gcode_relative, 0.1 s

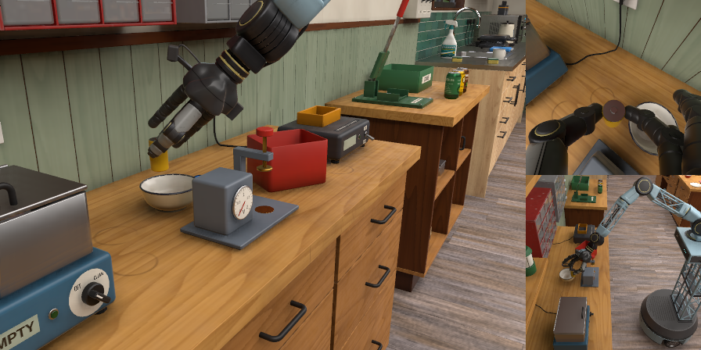R 961 208 170, 58 40 -71, 57 -82 0, 26, tips 0 -26 175, 30 94 176, 0 24 178, -30 95 176. Camera 357 835 402, 49 -81 -33, -85 -52 0

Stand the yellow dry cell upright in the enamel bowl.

G91 G1 X8.3 Y-11.7 Z-5.1 A0.2 B-0.1 C4.1 S11.7
